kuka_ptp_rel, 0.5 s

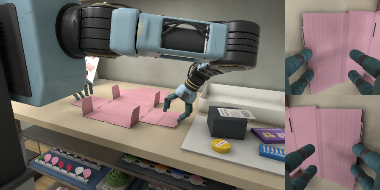R joints 78 72 -98 95 -67 61 -76, 456 -291 887, 1 46 -89, -2 -89 -46, 54, tips 19 -33 131, 19 37 131, -19 37 131, -19 -33 131. L joints 72 62 -90 99 -77 60 -61, 463 198 887, -1 -46 -89, -1 -89 46, 54, tips 18 33 131, 19 -37 131, -19 -38 132, -19 33 131. Torso joints 725. Base. Camera -280 -494 1223, 85 40 -33, 43 -90 1

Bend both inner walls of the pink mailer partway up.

R: PTP_REL {A1 5.80, A2 -0.23, A3 0.76, A4 5.71, A5 -1.02, A6 3.34, A7 8.45}
R: GRIP(40.3)
R: SET_index({index_x 0.0, index_y -4.7, index_z 0.4})
R: SET_middle({middle_x 0.0, middle_y -3.8, middle_z -0.7})
L: PTP_REL {A1 4.38, A2 -1.77, A3 2.15, A4 4.02, A5 -0.29, A6 3.94, A7 7.85}
L: GRIP(38.1)
L: SET_index({index_x 0.0, index_y 3.6, index_z -0.6})
L: SET_middle({middle_x 0.0, middle_y 4.3, middle_z -0.9})
SET_torso({t1 1.1})
